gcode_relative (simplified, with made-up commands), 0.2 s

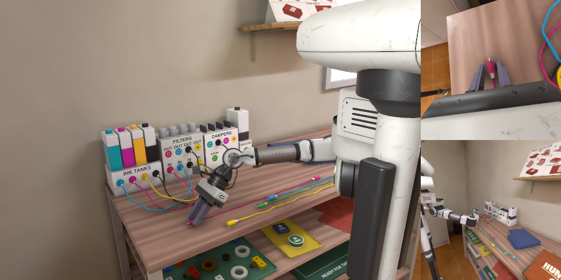R 665 182 17, 0 67 -74, 100 0 0, 27. Base. Camera -80 507 532, 84 -45 -31, -49 -87 -6

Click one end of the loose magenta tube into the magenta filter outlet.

G91 G1 X0.4 Y0.2 Z0.0 A0.0 B0.0 C0.0 S0.0
